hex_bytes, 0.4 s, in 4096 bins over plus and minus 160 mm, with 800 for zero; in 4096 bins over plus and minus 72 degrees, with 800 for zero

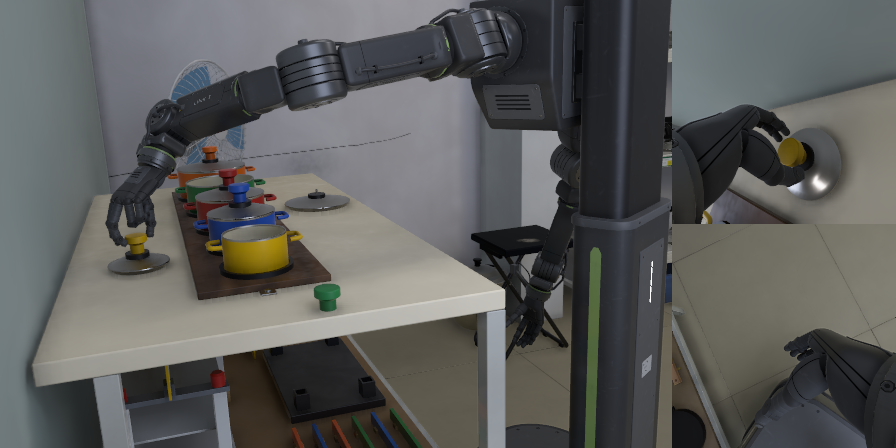R 426 736 1682, -70 64 -33, 40 73 55, 81, tips 13 -10 103, 18 89 104, 3 90 105, -11 90 102, -24 88 86. L -357 271 1109, 0 100 0, 59 0 81, 46, tips 13 -10 104, 20 -68 105, 5 -68 105, -8 -34 55, -18 -32 50. Base. Camera 1177, -1 24 97, 100 6 0

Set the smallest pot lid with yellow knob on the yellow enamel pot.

8008008008008008000008008008008008008008008008008008008008008008007FC8027F97FF8017F874A7FC7D38017FA82F800800819800800800800800800800800800800
